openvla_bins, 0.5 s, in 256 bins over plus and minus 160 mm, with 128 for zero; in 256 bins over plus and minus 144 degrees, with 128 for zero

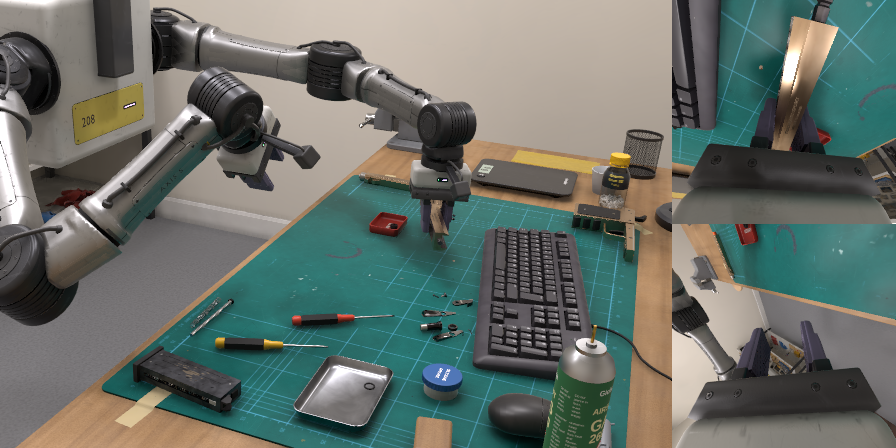R -105 -82 1141, 21 41 89, -27 90 -35, 40. L 169 -2 1323, -6 93 37, -100 -6 -2, 22. Base. Camera 554, 5 -92 -38

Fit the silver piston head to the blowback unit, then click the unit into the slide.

128 128 128 128 128 128 109 129 154 138 128 128 128 25 128 128 128
